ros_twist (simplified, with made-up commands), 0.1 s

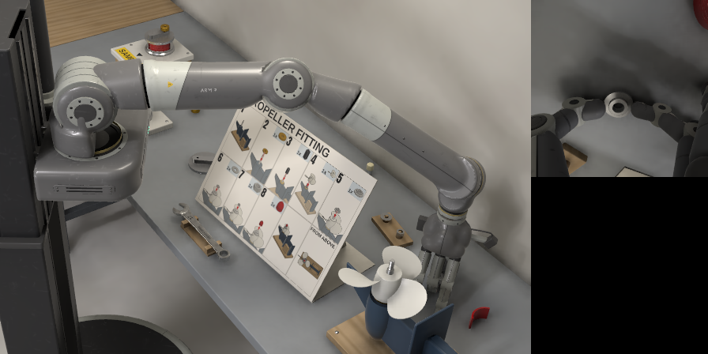R 802 -85 7, 0 -2 -100, -42 -91 1, 31, tips 0 -30 158, 30 112 167, 0 25 160, -30 113 166. Base. Camera 319 -1369 1308, 6 78 -62, 100 -3 5

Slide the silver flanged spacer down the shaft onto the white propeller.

twist: {linear: {x: 0.001, y: -0.001, z: 0.030}, angular: {x: 0.00, y: 0.00, z: 0.00}}
gripper: {position: 0.017}
thumb: {thumb_x: 0.000, thumb_y: 0.019, thumb_z: -0.009}
index: {index_x: 0.000, index_y: -0.018, index_z: 0.009}
middle: {middle_x: 0.000, middle_y: -0.025, middle_z: -0.009}
ring: {ring_x: 0.000, ring_y: -0.014, ring_z: 0.009}
cmd_vel: {linear: {x: 0.000, y: 0.000}, angular: {z: 0.00}}
